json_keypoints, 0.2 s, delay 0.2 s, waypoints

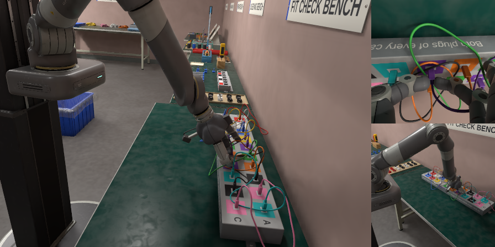R 673 14 827, 53 20 -82, -16 98 14, 5, tips 0 -17 158, 30 99 174, 0 11 160, -30 97 175. Base. Camera 689 -799 1280, -20 90 -39, 97 24 6
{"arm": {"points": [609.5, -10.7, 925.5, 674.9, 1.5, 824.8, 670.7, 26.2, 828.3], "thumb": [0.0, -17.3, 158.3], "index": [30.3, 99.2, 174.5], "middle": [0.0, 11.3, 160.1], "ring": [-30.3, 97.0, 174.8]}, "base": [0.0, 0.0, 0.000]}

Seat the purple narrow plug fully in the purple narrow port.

{"arm": {"points": [610.4, -9.5, 914.2, 673.9, 4.7, 812.8, 670.7, 24.2, 815.5], "thumb": [0.0, 6.5, 142.0], "index": [30.3, 96.9, 175.7], "middle": [0.0, -24.0, 132.8], "ring": [-30.3, 95.0, 176.1]}, "base": [0.0, 0.0, -0.001]}
